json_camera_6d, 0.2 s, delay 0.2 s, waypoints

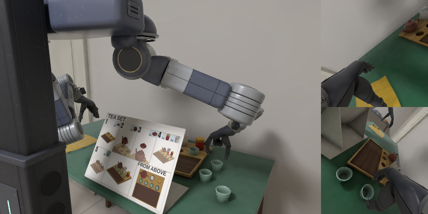R 244 202 890, 0 97 22, -82 -13 56, 57, tips 15 11 124, 24 82 126, 6 83 125, -10 40 66, -22 39 60. L -393 62 1139, 0 98 22, -55 18 -82, 96, tips 15 12 123, 21 -106 124, 4 -106 125, -13 -107 122, -28 -104 102. Base. Camera 470, 0 -98 -22
{"right": {"position": [0.244, 0.202, 0.890], "rotation": [-0.577, 0.181, -0.796, -0.817, -0.131, 0.562], "gripper": 0.057, "thumb": [0.015, 0.011, 0.124], "index": [0.024, 0.082, 0.126], "middle": [0.006, 0.083, 0.125], "ring": [-0.010, 0.040, 0.066], "little": [-0.022, 0.039, 0.060]}, "left": {"position": [-0.393, 0.062, 1.139], "rotation": [0.836, 0.123, -0.535, -0.549, 0.184, -0.815], "gripper": 0.096, "thumb": [0.015, 0.012, 0.123], "index": [0.021, -0.106, 0.124], "middle": [0.004, -0.106, 0.125], "ring": [-0.013, -0.107, 0.122], "little": [-0.028, -0.104, 0.102]}, "base": [0.000, 0.000, 0.000]}

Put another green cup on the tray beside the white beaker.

{"right": {"position": [0.245, 0.204, 0.890], "rotation": [-0.575, 0.182, -0.797, -0.818, -0.129, 0.561], "gripper": 0.057, "thumb": [0.015, 0.010, 0.124], "index": [0.024, 0.082, 0.125], "middle": [0.007, 0.083, 0.125], "ring": [-0.010, 0.040, 0.066], "little": [-0.021, 0.040, 0.059]}, "left": {"position": [-0.393, 0.062, 1.139], "rotation": [0.836, 0.122, -0.535, -0.549, 0.187, -0.815], "gripper": 0.096, "thumb": [0.015, 0.012, 0.123], "index": [0.021, -0.106, 0.124], "middle": [0.004, -0.106, 0.125], "ring": [-0.013, -0.107, 0.122], "little": [-0.028, -0.104, 0.102]}, "base": [0.000, 0.000, 0.000]}
